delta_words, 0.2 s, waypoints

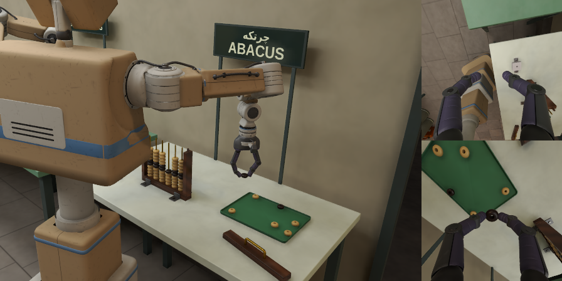R 147 562 1178, 1 100 0, -99 1 -16, 20, tips 0 -18 147, 0 19 147. L -556 428 1376, 0 100 0, 73 0 69, 39, tips 0 28 146, 0 -28 147. Base. Camera 712, 2 35 94, 100 -4 0

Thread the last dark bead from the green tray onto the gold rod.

R left 46 up 27 away 20 tipaway 0 close 15t500504499i500493498 L right 0 tipaway 0 close 1t500499500i500500500
